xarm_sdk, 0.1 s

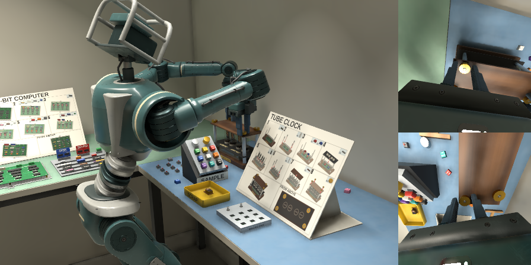R 476 15 952, 0 0 -100, 96 27 0, 32. L 548 223 951, -1 1 -100, -4 -100 -1, 32. Base. Camera -531 -1579 1512, 44 85 -28, 88 -47 -5
right.set_servo_cartesian([476.3, 15.0, 952.0, -179.9, -0.1, 105.7])
right.set_gripper_position(245)
left.set_servo_cartesian([547.8, 223.0, 951.5, -179.6, 0.5, -2.0])
left.set_gripper_position(249)
base.move(0.0, 0.0, 0.0)

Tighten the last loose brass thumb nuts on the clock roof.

right.set_servo_cartesian([477.2, 15.2, 952.0, -179.9, -0.1, 134.3])
right.set_gripper_position(301)
left.set_servo_cartesian([548.3, 223.2, 952.3, -179.5, 0.0, 26.5])
left.set_gripper_position(295)
base.move(0.2, 0.1, 0.0)
